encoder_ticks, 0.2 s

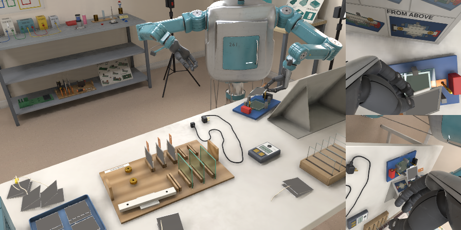R joints 74 75 -59 104 125 -63 -143, 494 -281 271, 80 42 -43, -59 70 -41, 22, tips 15 29 125, 24 65 125, 6 66 125. L joints 57 44 -57 111 84 -84 139, 410 97 112, -12 -87 -47, -7 -46 88, 0, tips 15 -39 124, 24 -52 126, 6 -52 126. Torso joints 392. Base. Camera 1820 -260 785, -86 -7 -50, -5 100 -6
2889,2901,1375,3228,3473,1334,424,22,15,29,125,24,65,125,6,66,125,2695,2553,1395,3311,3000,1093,3633,0,15,-39,124,24,-52,126,6,-52,126,392,0,0,2048

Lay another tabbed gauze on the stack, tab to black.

2890,2901,1375,3228,3473,1334,425,22,15,29,124,24,65,125,6,66,125,2691,2551,1392,3300,3003,1094,3620,0,16,-50,120,23,-47,124,6,-48,123,392,0,0,2048
